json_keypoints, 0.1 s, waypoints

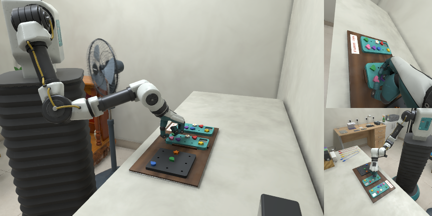R 491 -342 32, 1 0 -100, 96 27 1, 13, tips 17 27 106, 17 67 108, 6 44 74, -10 41 65, -21 39 59. Base. Camera 244 -1144 452, 23 91 -33, 97 -25 0
{"arm": {"points": [489.9, -342.0, 152.0, 475.2, -346.2, 31.9, 506.8, -337.4, 32.2], "thumb": [16.9, 27.4, 106.5], "index": [17.2, 66.8, 107.9], "middle": [6.4, 43.7, 73.6], "ring": [-9.7, 40.5, 65.4], "little": [-21.0, 38.9, 59.0]}, "base": [0.0, 0.0, 0.000]}

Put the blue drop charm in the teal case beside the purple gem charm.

{"arm": {"points": [436.8, -419.8, 173.0, 424.5, -429.2, 53.0, 449.6, -409.8, 53.1], "thumb": [16.9, 28.1, 105.5], "index": [17.2, 66.1, 106.9], "middle": [6.3, 43.9, 72.8], "ring": [-9.8, 40.5, 64.6], "little": [-21.5, 39.9, 57.9]}, "base": [0.1, -0.1, 0.000]}
